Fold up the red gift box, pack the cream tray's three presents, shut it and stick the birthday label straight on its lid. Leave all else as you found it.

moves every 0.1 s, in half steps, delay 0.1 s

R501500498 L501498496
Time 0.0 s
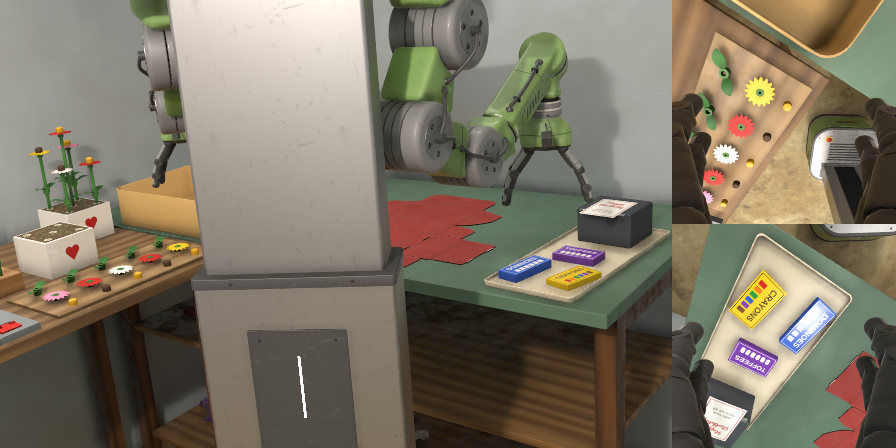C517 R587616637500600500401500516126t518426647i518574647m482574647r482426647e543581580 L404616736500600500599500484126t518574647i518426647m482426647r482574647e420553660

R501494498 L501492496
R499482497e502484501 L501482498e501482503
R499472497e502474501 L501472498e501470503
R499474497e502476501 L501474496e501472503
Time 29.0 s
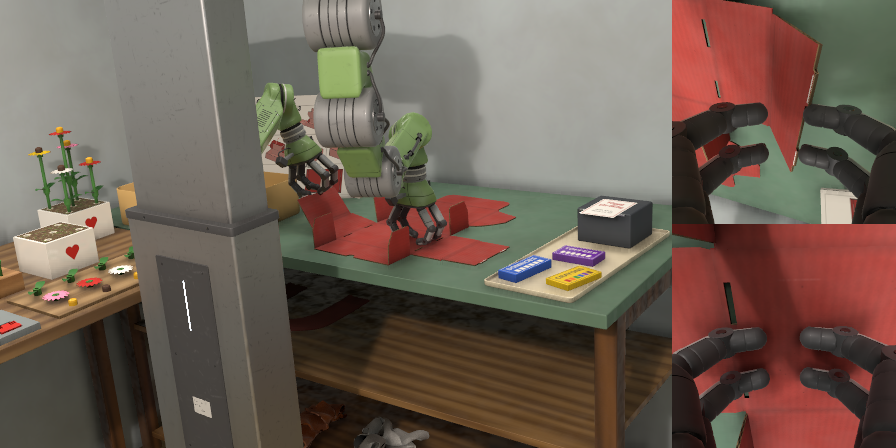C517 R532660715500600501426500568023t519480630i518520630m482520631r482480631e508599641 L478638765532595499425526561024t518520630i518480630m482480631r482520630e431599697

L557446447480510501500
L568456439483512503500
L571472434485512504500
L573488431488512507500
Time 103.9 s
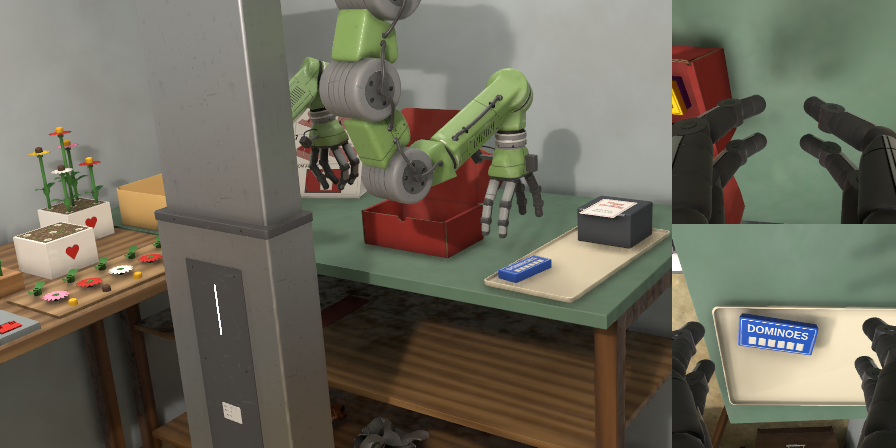C517 R576633655500600500569500573126t519427646i518572646m482572646r482428646e517593611 L489627744512599503424507565030t518523647i518477647m482477647r482523646e442584678

R506500485
hold
hold
hold
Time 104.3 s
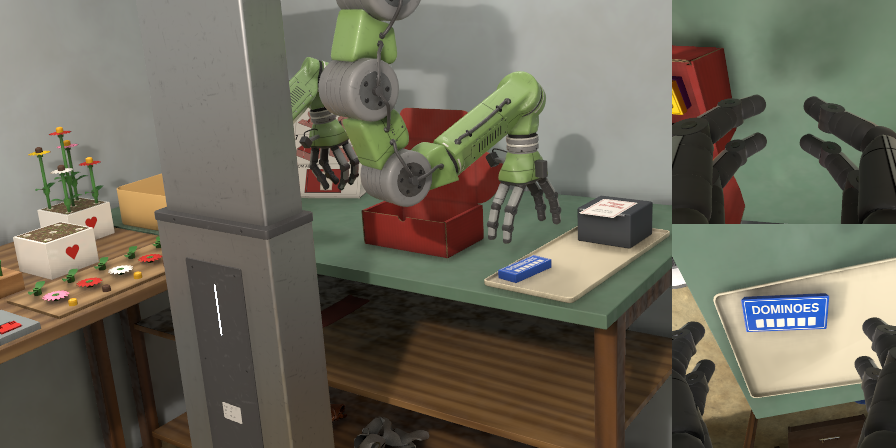C517 R579634649500600500579500562126t519427646i518572646m482572646r482428646e517594610 L489627744512599504424507565030t518523647i518477647m482477647r482523646e442584678

hold
R500534500
R502566501500498500500
R501572503
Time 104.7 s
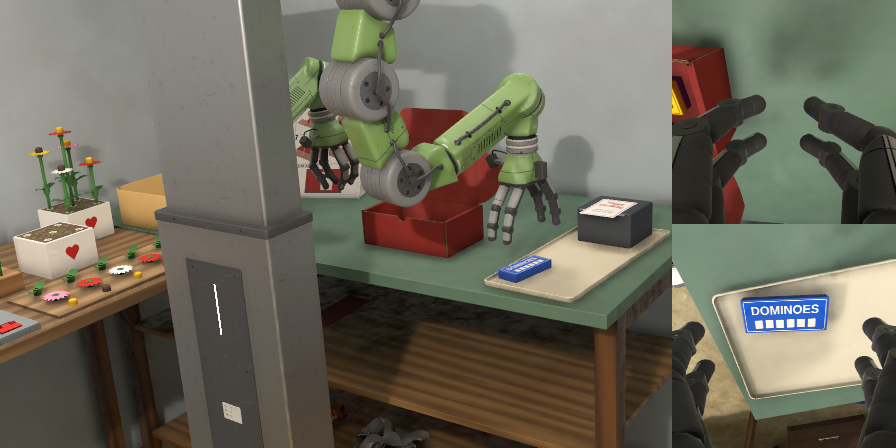C517 R579637649500600499578500562126t519427646i518572646m482572646r482428646e516594610 L489627744512599504424507565030t518523647i518477647m482477647r482523646e442584678

R499564502501498498500
R498556499
R499546497
R498526499
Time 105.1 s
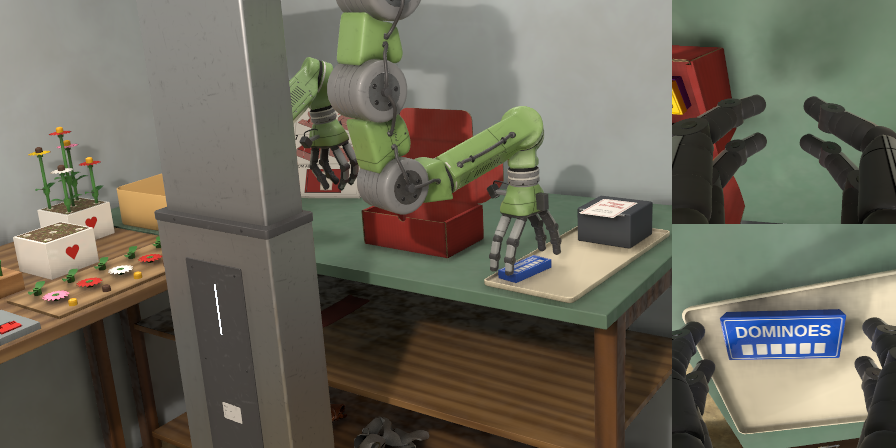C517 R580651650500600499577500563126t519428646i518572646m482572646r482428646e515597609 L489627744512599504424507565030t518523647i518477647m482477647r482523646e442584678

R498508499
hold
Rt500504500i500497500m500497500r500503500
Rt500506500i500495500m500495500r500505500
Ri500495500m500495500r500505500
Rt500504500i500495500m500495500r500505500
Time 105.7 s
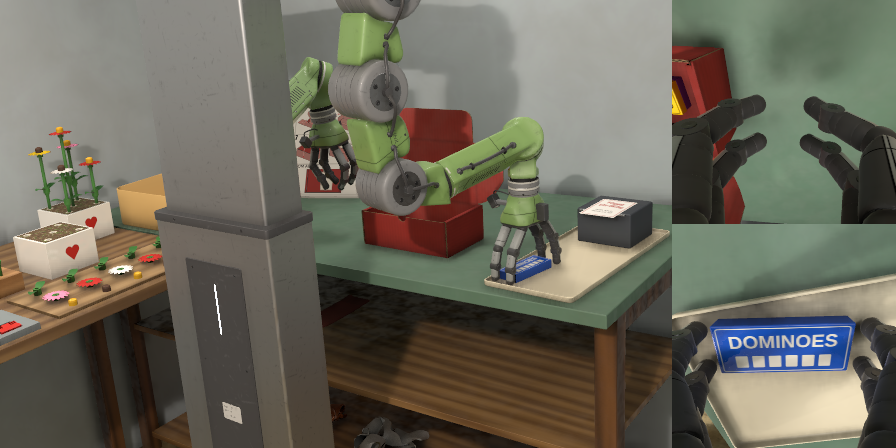C517 R580655650501600500577500563120t519432647i518568647m482568647r482432647e514597609 L489627744512599504424507565030t518523647i518477647m482477647r482523646e442584678

Ri500495500m500495500r500505500
Rt500502500i500495500m500495500r500505500
Rt500502500i500495500m500495500r500505500
Rt500503500i500495500m500495500r500505500
Rt500503500i500500499m500501500r500499500
Rt500504500i500501500m500501500
Rt500502501i500495501m500495501r500506501
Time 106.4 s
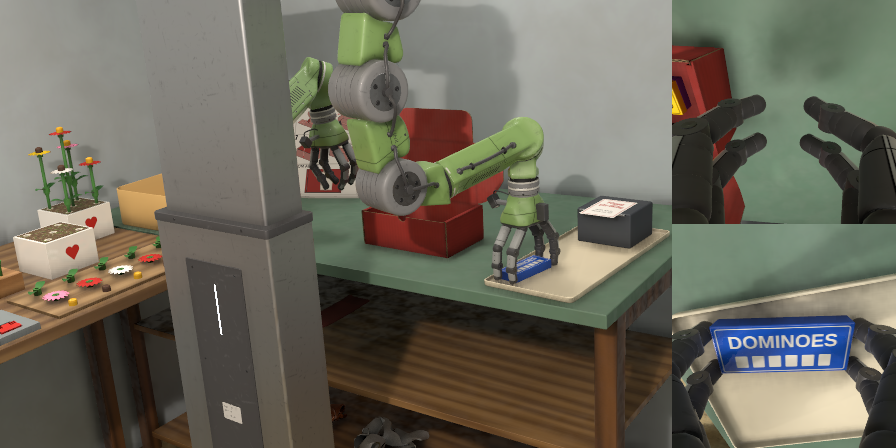C517 R580655650501600500577500563108t519437646i518561646m482561646r482438646e514597609 L489627744512599504424507565030t518523647i518477647m482477647r482523646e442584678

Rt500505501i500487502m500488501r500513501
Rt500508502i500480502m500482502r500518502
Rt500509502i500482502r500516502
Ri500484502m500485502
Rt500509501r500517502
hold
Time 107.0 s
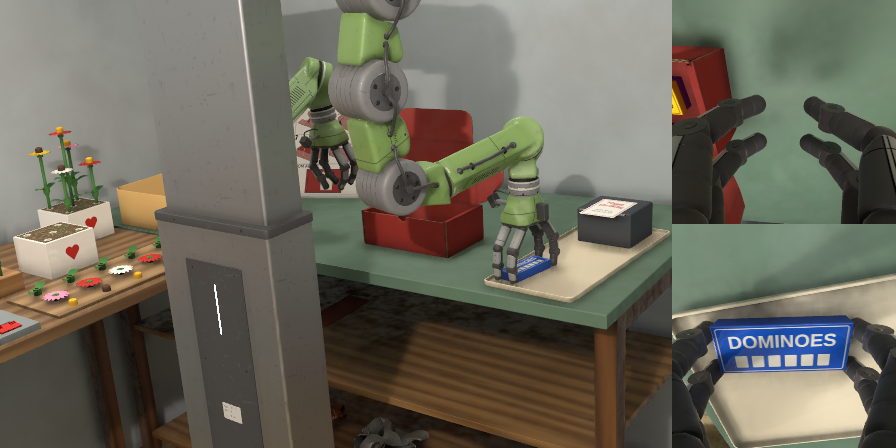C517 R580655650501600500577500563104t519439647i518559647m482559647r482439647e514597609 L489627744512599504424507565030t518523647i518477647m482477647r482523646e442584678

Ri500485501
hold
R498492499
R498458499
R498422499500496500500
R496408502500476500500
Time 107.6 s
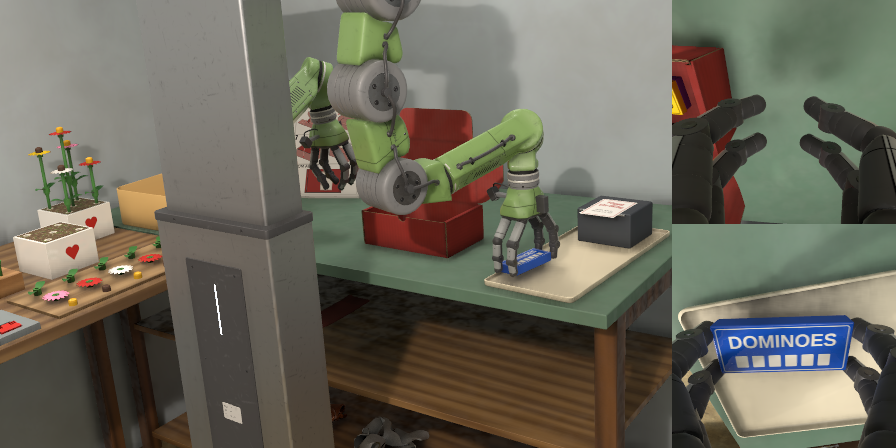C517 R580649650501600500577499564104t519439647i518559647m482559647r482439647e514597609 L489627744512599504424507565030t518523647i518477647m482477647r482523646e442584678

R493412510499454502500
R483428525499444502500
R475446544499442502500
R464466565499442502500
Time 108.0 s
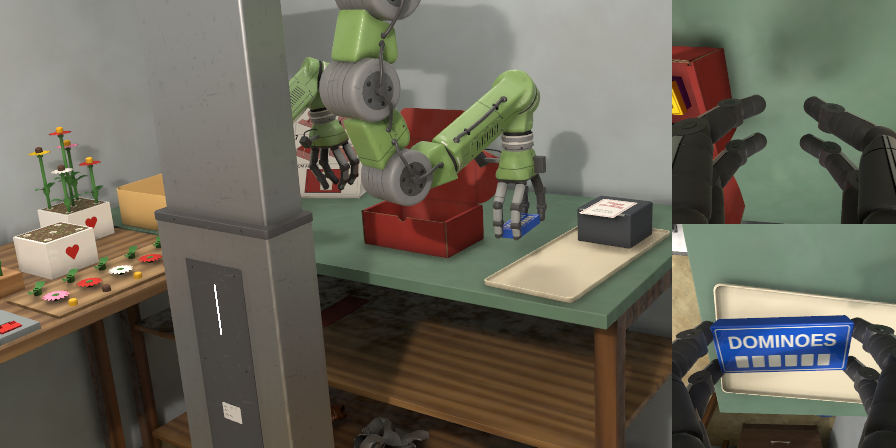C517 R577632654501600500551500586104t519439647i518559647m482559647r482439647e517594611 L489627744512599504424507565030t518523647i518477647m482477647r482523646e442584678

R452484581500442500500
R446494591500442500500
R445498596502444501500
R442500596502444501500
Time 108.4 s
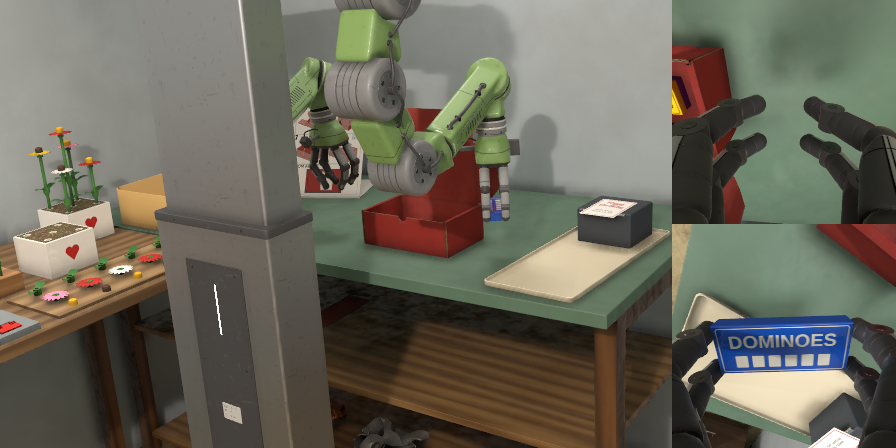C517 R567629672501600499509501600104t519439647i518559647m482559647r482439647e520591615 L489627744512599504424507565030t518523647i518477647m482477647r482523646e442584678

R439500594502442501500
R436502587502442501500
R433504585502444501500
R431506581502444501500
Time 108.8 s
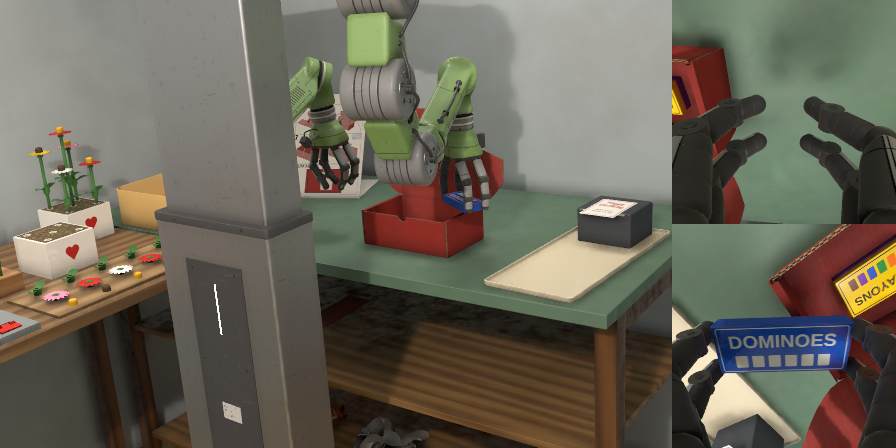C517 R554630693501600499466502594104t519439647i518559647m482559647r482439647e523590625 L489627744512599504424507565030t518523647i518477647m482477647r482523646e442584678

R428508577502442501500
R428510574502442501500
R431508569502446501500
R458504541502468501500
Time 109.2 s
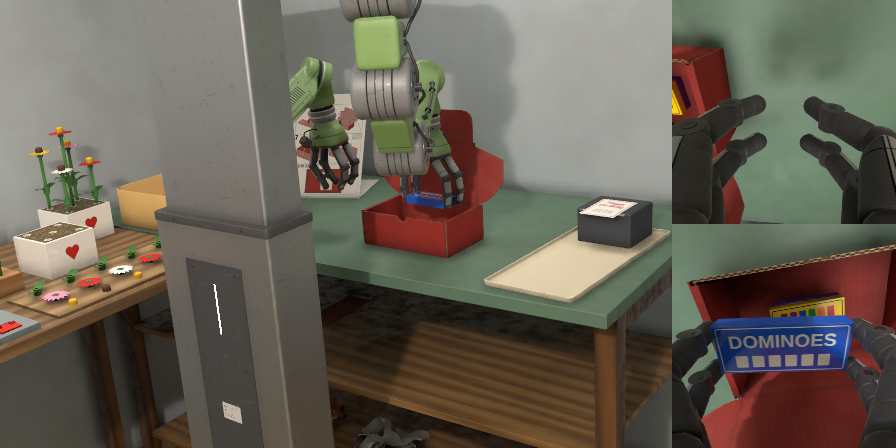C517 R539632710502600499429502571104t519439647i518559647m482559647r482439647e522588636 L489627744512599504424507565030t518523647i518477647m482477647r482523646e442584678

R487500513
hold
hold
R501498496502500501500
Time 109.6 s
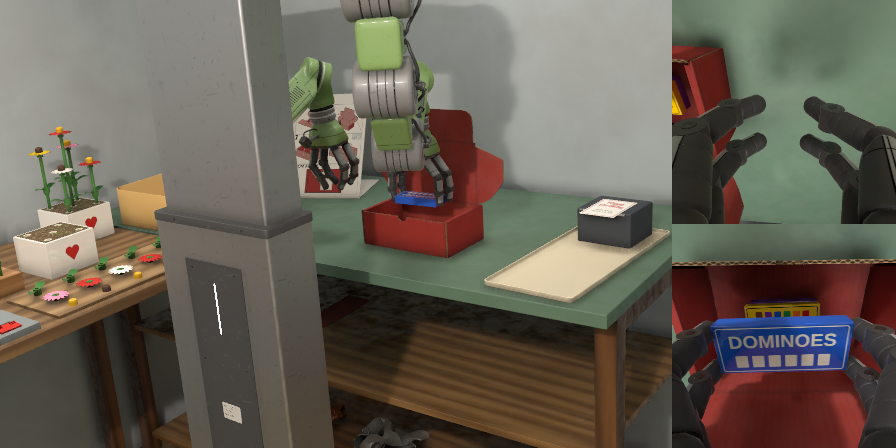C517 R535632714501600499423501564104t519439647i518559647m482559647r482439647e521587640 L489627744512599503424507565030t518523647i518477647m482477647r482523646e442584678

Re501482498
hold
hold
R505526503
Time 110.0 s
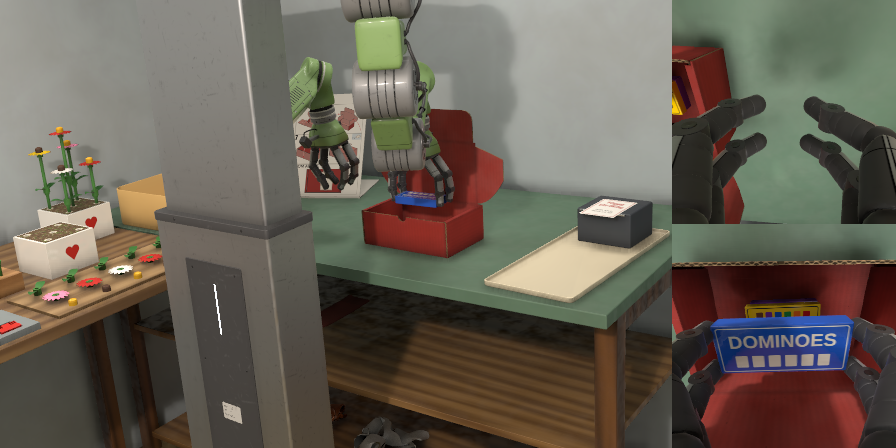C517 R535632714501600500423501564104t519439647i518559647m482559647r482439647e521587640 L489627744512599503424507565030t518523647i518477647m482477647r482523646e442584678

R507552507
R507556504
R503550502
R501542498
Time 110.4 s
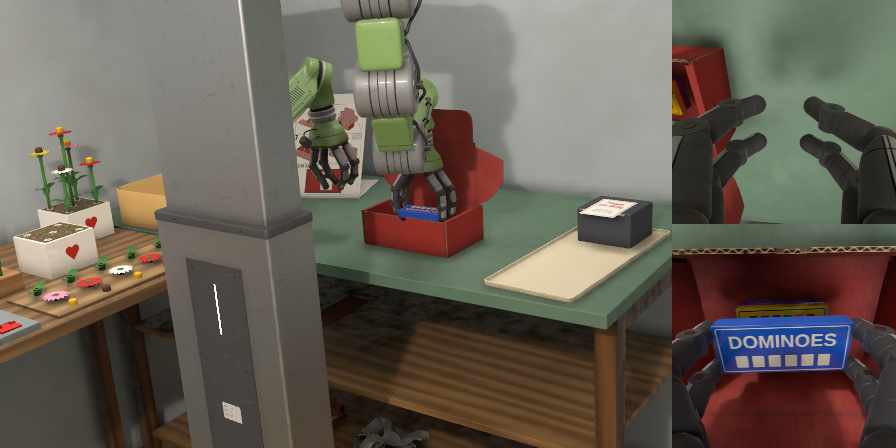C517 R536643715501600499423501564104t519439647i518559647m482559647r482439647e521588640 L489627744512599503424507565030t518523647i518477647m482477647r482523646e442584678

R499532497t500506501i500489501m500489501r500513502
R499518497t500502501i500496501m500496501r500504501
R499504497t500499500i500501500m500501500r500499500
Rt500499500m500502500r500499500
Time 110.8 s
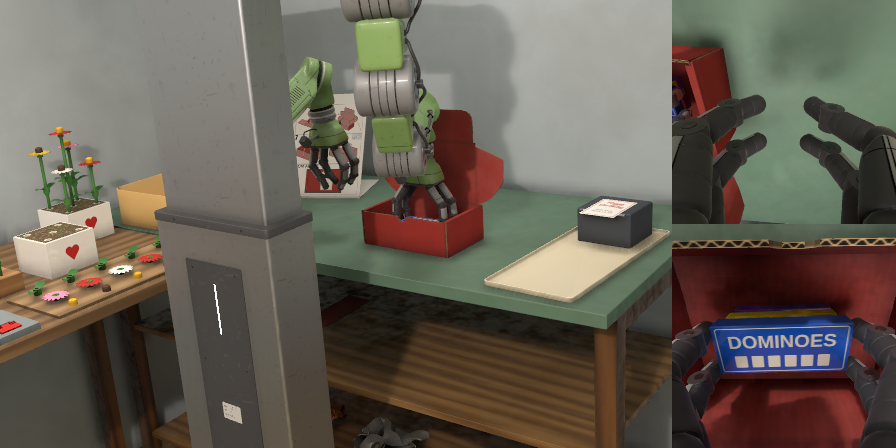C517 R536648715501600500423500564106t519437647i518559647m482560647r482438647e521589640 L489627744512599504424507565030t518523647i518477647m482477647r482523646e442584678

Rt500499500i500502500m500502500r500499500
Rt500498500i500502500m500502500r500498500
Rt500495500i500506500m500505500r500495500
Rt500495500i500507500m500506500r500494500
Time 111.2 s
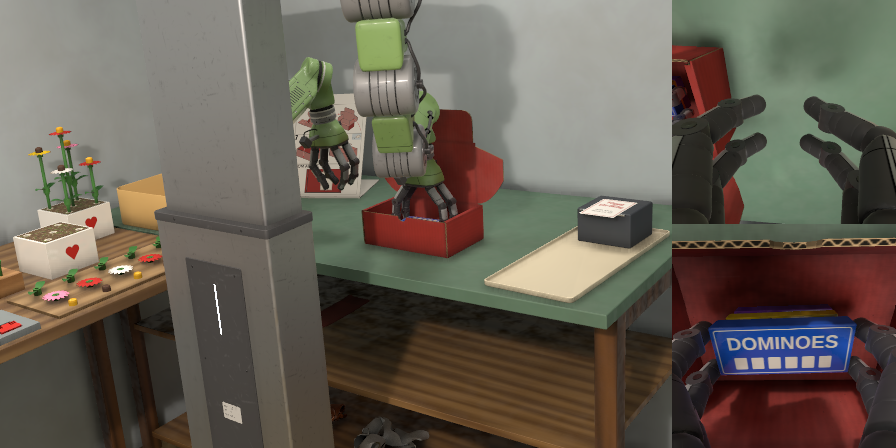C517 R536649715501600500423501564111t519435647i518562647m482563647r482436646e521590640 L489627744512599503424507565030t518523647i518477647m482477647r482523646e442584678

Rm500505500r500496500
hold
Rm500501500
hold
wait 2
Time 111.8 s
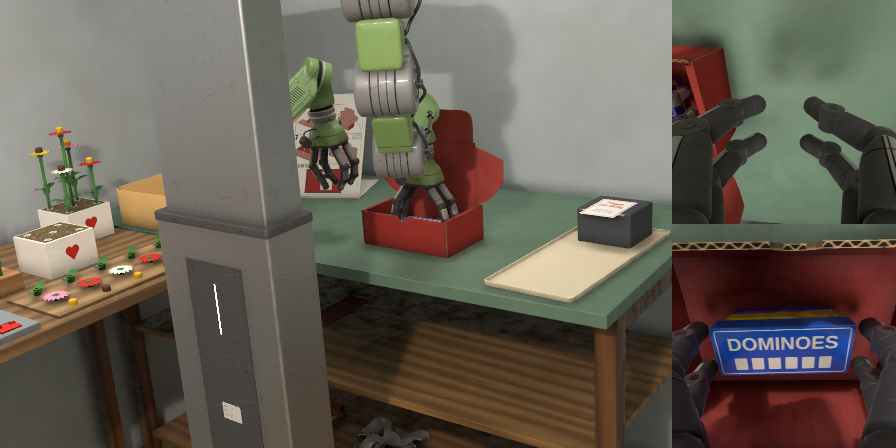C517 R536649715501600500423501564122t519431647i518569647m482569647r482431646e521590640 L489627744512599503424507565030t518523647i518477647m482477647r482523646e442584678

R499464497 L513472495502524501500
R503428495t500503500i500497500m500498500r500503500 L527446492502550504500
R509420490t500504501i500495502m500495502r500506502 L533436491504560505500
R518428481t500502500i500498500m500498500r500502500 L533436491502558504500
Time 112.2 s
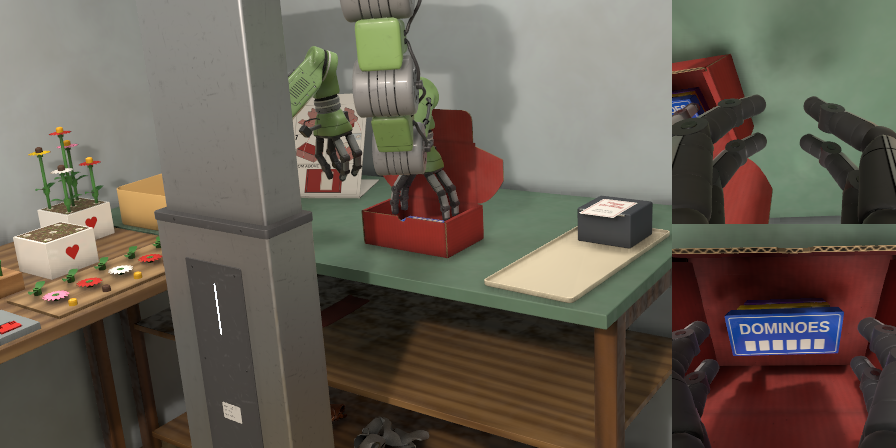C517 R537639715501600500423500564119t519432647i518568647m482568647r482432647e521589640 L493620743511599502442505581030t518523647i518477647m482477647r482523646e444581680

R527434470t500506500i500495500m500494500r500505500 L534438492502558504500
R537442460497496501500t500509499i500491499m500491499r500506499 L535442495504560505500
R543446454498476499500t500509499i500490499m500490499r500511499 L535452502504560505500
R547448452500454500500t500508500i500490500m500490500r500511500 L538462509502558504500
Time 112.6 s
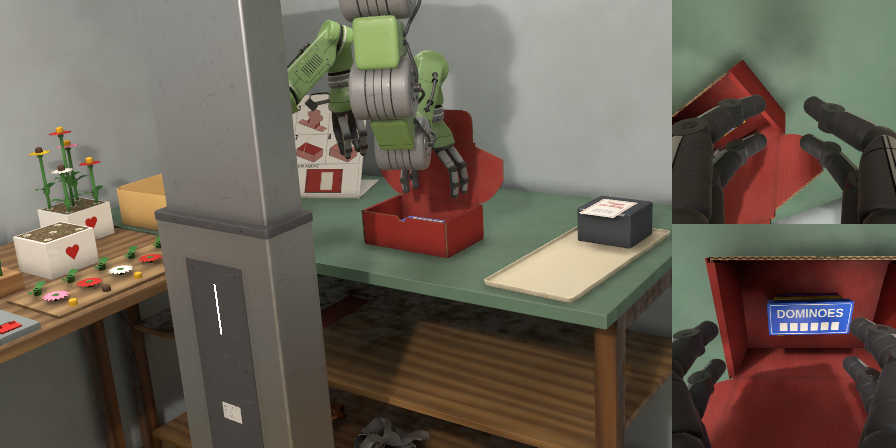C517 R543625708501600500421501561103t519440647i518560647m482560647r482439647e523586637 L501607742508600500483501599030t518523647i518477647m482477647r482523646e449572685

R549450449498444499500t500506500i500489500m500489500r500512500 L541472518502558504500
R549450449498440499500t500505500i500488500m500488500r500513500 L544480525502560504500
R546450449498440499500t500506500i500489500m500489500r500512500 L544486527503560502500
R547450452498442499500t500507500i500489500m500488500r500512500 L546488529505558503500
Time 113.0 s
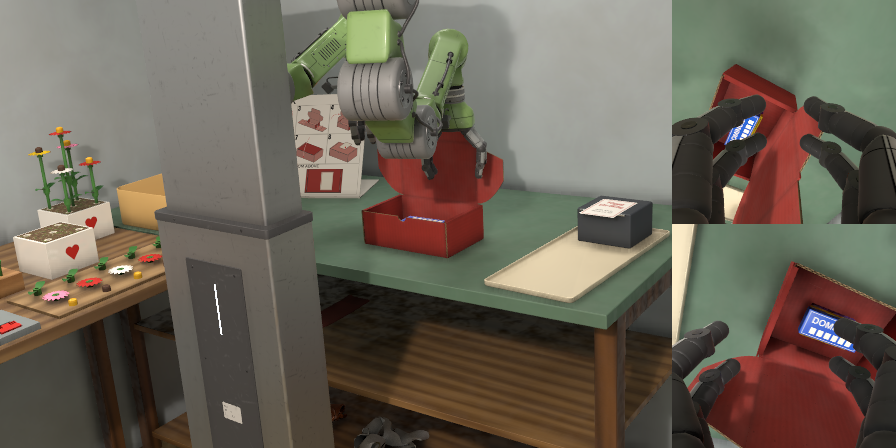C517 R554614697501600501403501523083t519448647i518547647m482547647r482454646e524579631 L510602746504600498528500596030t518523647i518477647m482477647r482523646e457563692

R546454461498442499500t500508500i500488500m500488500r500512500 L546490529505558503500
R541458475498442499500t500508500i500488500m500488500r500512500 L540490527503554502500
R538466497498442499500t500508500i500488500m500488500r500512500 L523494516503534502500
R535474519498442499500t500510500i500488500m500488500r500512500
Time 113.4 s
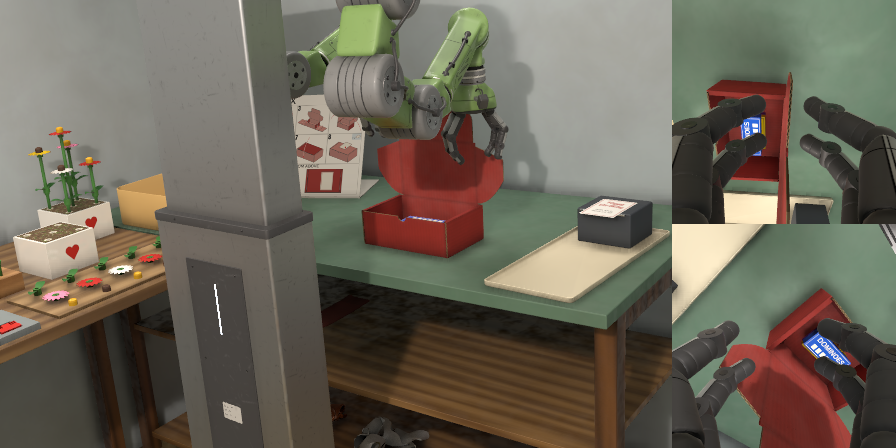C517 R564605690501600501402501479061t519457647i518534647m482534647r482467647e525570627 L519600752500600500564500577030t518523647i518477647m482477647r482523646e465557699

R529482539498442499500t500512500i500494500m500495500r500505500 L498500499
R526486554498442499500t500512500i500494500m500495500r500505500
R526486558501442498500t500512500m500497500
R523488555501448498500t500502499i500492498m500492498r500507498
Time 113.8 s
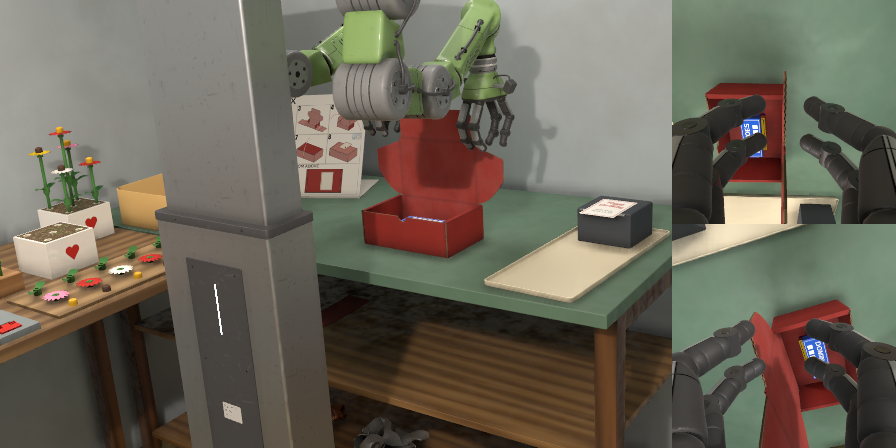C517 R571601700501600499421500439038t519471647i518525647m482525647r482475647e531562636 L520600753500600501566499575030t518523647i518477647m482477647r482523646e466556699

R514492533501468498500t500502500i500499500m500499500r500501500
Rt500502500i500498500m500498500r500502500
R498498499503498499500t500508499i500494499m500494499r500505499
R498498496t500503500i500502500m500501500r500498500
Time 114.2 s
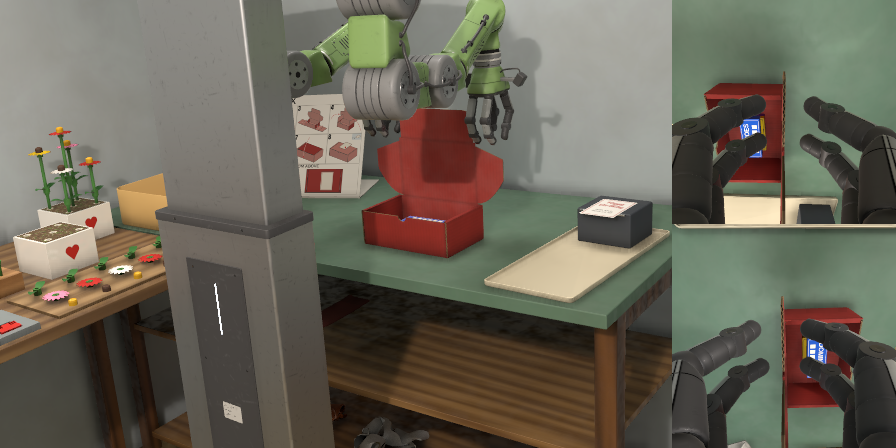C517 R574600706501600500434500424030t519475647i518521647m482522646r482479646e535559642 L520600753500600501566499576030t518523647i518477647m482477647r482523646e466556699

hold
R498502499t500501501i500502501m500502501r500499501 L500502500t500497500i500503500m500503500r500498500
R498512499t500503499i500495499m500495499r500504499 L500512500t500496499i500505499m500505499r500496499
R498522499t500502500i500498500m500499500r500501500 L501522498t500492498i500511497m500511497r500489497
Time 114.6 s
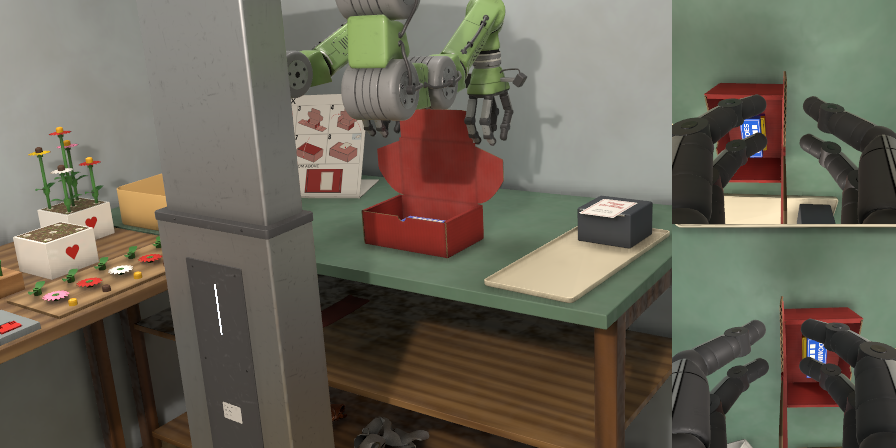C517 R574601706501600500435501424027t519478647i518522647m482521646r482478646e535560642 L520600753500600501566499576028t518522647i518478647m482478647r482522646e466557699

R498526499t500502500i500499500m500499500r500501500 L499526497t500496500i500504500m500504500r500496500
R498526499t500504499i500495499m500495499r500505499 L499526497t500498500i500503500m500503500r500498500
R497526498t500501501i500499501m500499501r500500501 L499526497t500493498i500509497m500508497r500492498
R498526496t500504501i500496501m500496501r500505501 L499526497501502498500t500497500i500503501m500503501r500498501
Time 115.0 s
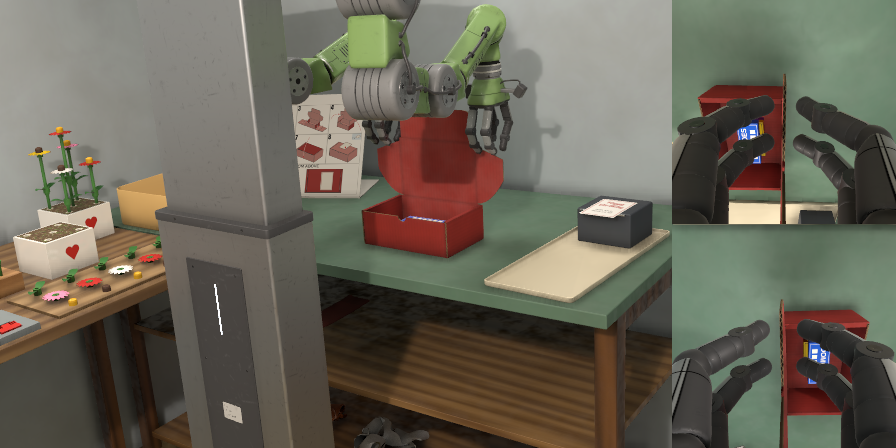C517 R573607706501600500435501424019t519482646i518517646m482517646r482482646e534563641 L520606753500600500565499576017t518517646i518484646m482484646r482516646e466560699

R499526497t500503501i500497501m500497501r500502501 L499526497t500497501i500502501m500502501r500498501
R497524498501504498500t500506500i500495500m500495500r500504500 L498524496501496498500t500499501i500500502m500500502r500500502
R493514493501520498500t500506500i500494500m500494500r500505500 L496516492501480498500t500497501i500502501m500502501r500497501
R487504487503538499500r500505500 L491504484501462498500t500497499i500506498m500505498r500495498
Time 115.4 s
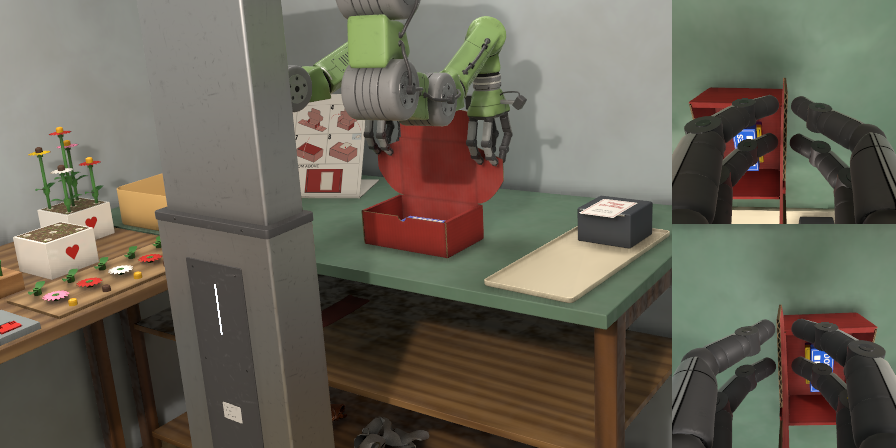C517 R573612705502600500432501427011t519487647i518514647m482513647r482485647e534567641 L520612752501600501564498577009t518513646i518488646m482488646r482513646e465564698

R485500487503548499500t500502499i500497499m500497499r500502499 L489498481501452498500t500491497i500513495m500513495r500487495
R483500486503548499500t500501499i500499500m500499500r500503500 L489498481499450497500t500499499i500502499m500502499r500498499
R482500488504548498500t500502499 L491500482501452496500t500495498i500504499m500506498r500496499
R479502488504548498500 L492500480502452497500t500492497i500506498m500511496r500493498
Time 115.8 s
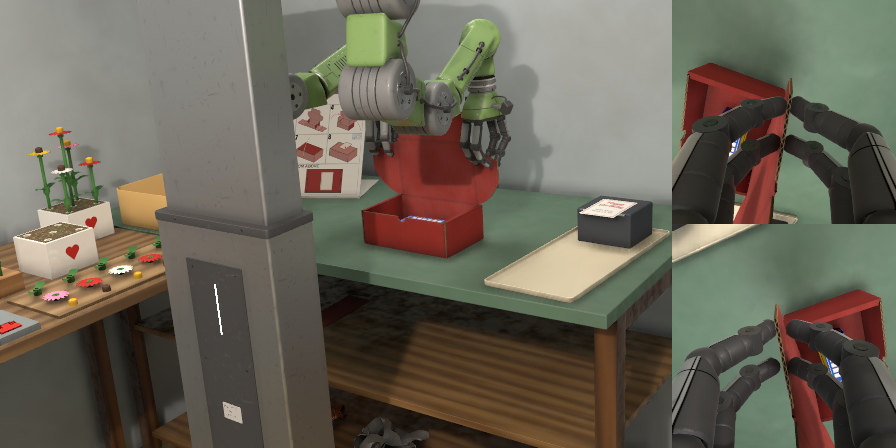C517 R570613703503600502411504455007t519487647i518510647m482511647r482489646e532570638 L518612749503600502533497595001t518511646i518494645m482490646r482507644e463567695

R481502489504548501500t500504498i500496498m500495498r500502499 L494500477501452496500t500490496i500509496m500513495r500491496
R480500491504548501500t500508497i500491496m500490496r500507497 L496500478501452496500
R478502493506548499500t500507497i500493497m500491496r500505497 L498500477501452496500t500492497i500506497m500510496r500494497
R477502494507548500500m500493497 L498500477501452496500t500493497i500504498m500507497r500495498
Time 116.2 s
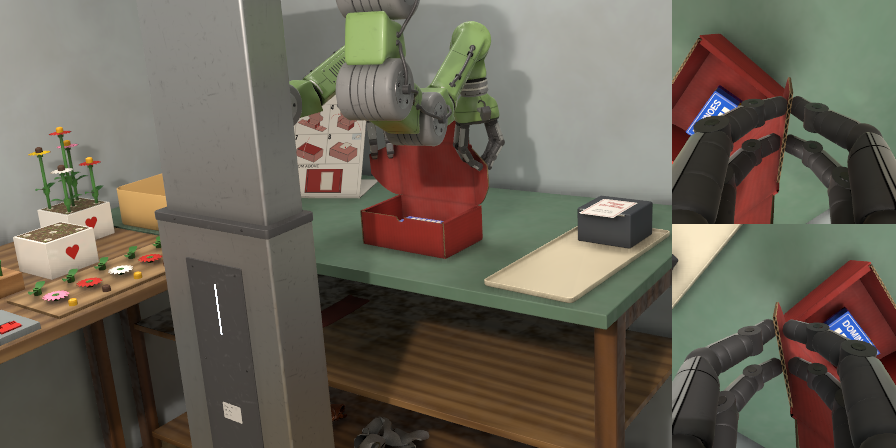C517 R566613701505600504401505490001t519489647i518505645m482509646r482493645e529574634 L517613745505600505496495600000t518510646i518496644m482491646r482506645e460571692

R479500495507548500500t499504498i500499500m500495498r500501499 L500500476502454494500t500494498i500503499m500505498r500496498
R479502498507546500500t499505498i500497499m500493497r500504498 L501502477500454493500t500493497i500505498m500507497r500493497
R479502498507546500500t499510496i500489495m500486494r500511495 L503502478500452493500t500488494i500513493m500515492r500485492
R478502500509548501500t500516493i500481490m500479489r500520490 L503504478500452493500t500484493i500518490m500520490r500479489
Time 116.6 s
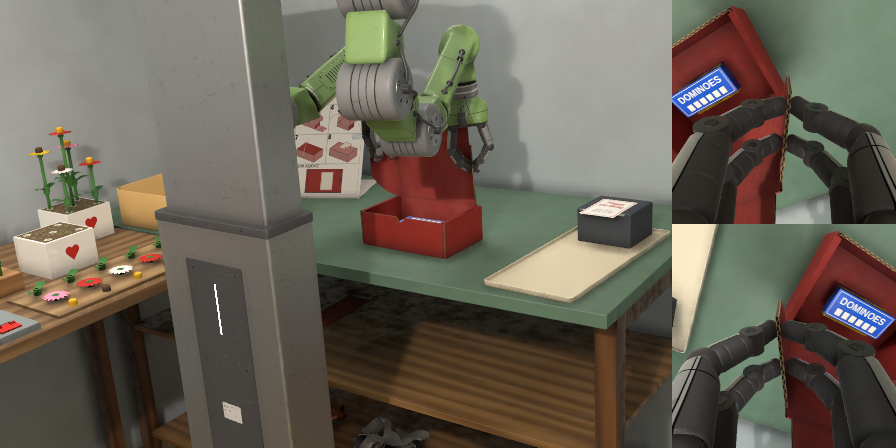C517 R562614701508599507404505526000t518489646i518505645m482508646r482492645e526578631 L517613740507599508461496592000t518510646i518495644m482492646r482507645e457575688

R480502501509548501500t500516492m500479488r500520489 L506504477501452491500t500485493m500519490
R480502501509548501500i500482490m500480489 L507502478500452490500t500485493i500518490r500480489
R481502504511548502500 L508502481500454490500r500479489
R481504504513544499500 L505504482501458488500
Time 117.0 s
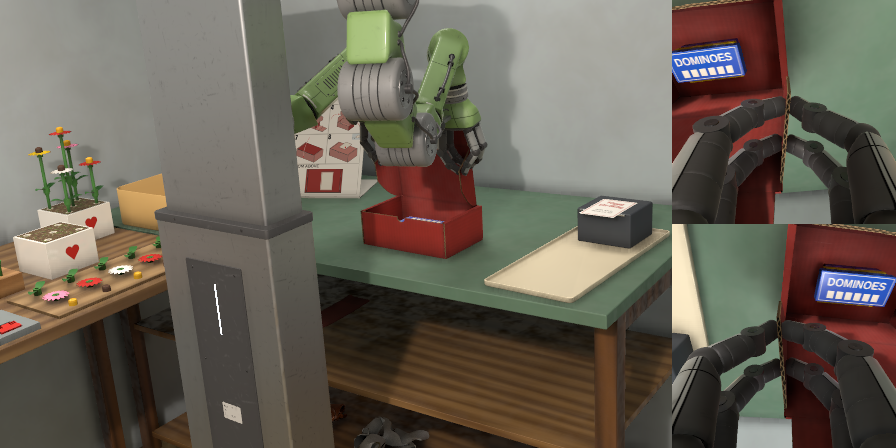C517 R557614701511599511420502560000t518491646i518504644m482506645r482493645e524582629 L518614736510599511430499571000t518509646i518495644m482493645r482507644e455579685

R481510492517524492500 L496510481510476485500
R479518481521504483500 L485518475520494482500
R478522475525498478500 L479522474526502479500
R479526474528498476500 L479526474528502476500
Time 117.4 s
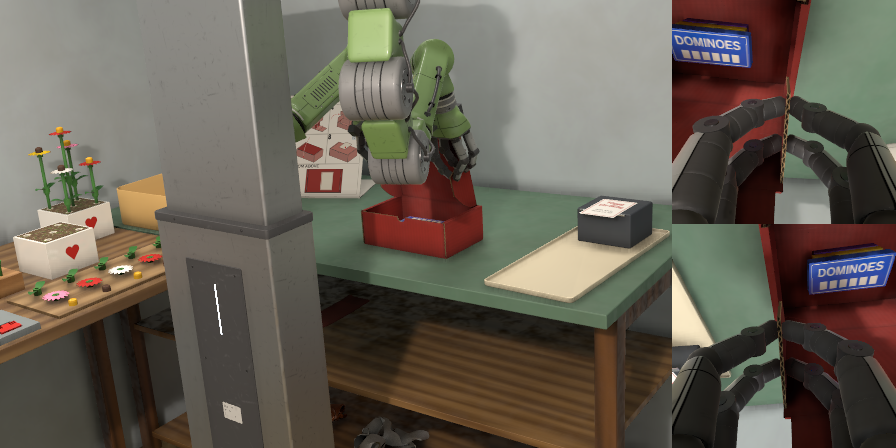C517 R554617699521595522430499571000t518491646i518504644m482506645r482493645e519588622 L517617732520595523420502560000t518509646i518495644m482493645r482507644e448585679

R480530477528498476500 L481530475528502476500
R482532480528498476500 L484532477528502476500
R483534482528498476500i500481489m500481490 L485534480528502476500
R485534483528498476500 L486534481528502476500
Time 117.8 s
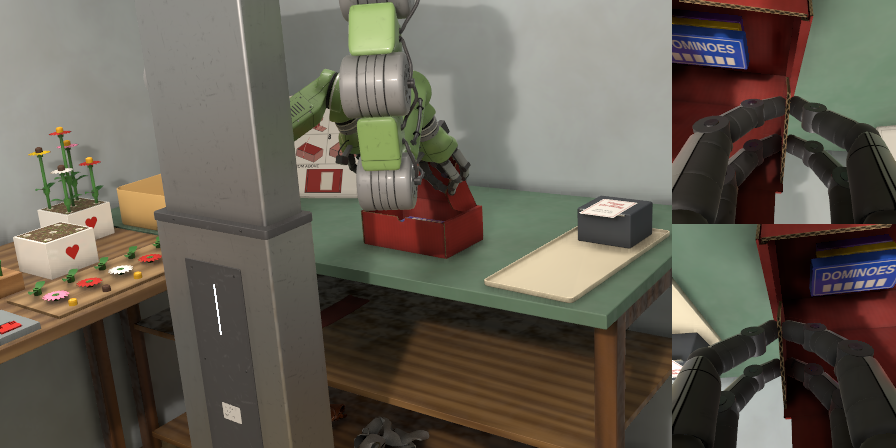C517 R550623695537583541429497570000t518491646i518504644m482506645r482493644e513593600 L513622728536583542421504561000t518509646i518495644m482493645r482506644e429591666

R487536484527498477500 L490534483526502476500
R489534488526498479500 L490534486525502478500
R492532490522498481500 L493530488522500481500
R493528493517498485500 L495526489518500483500
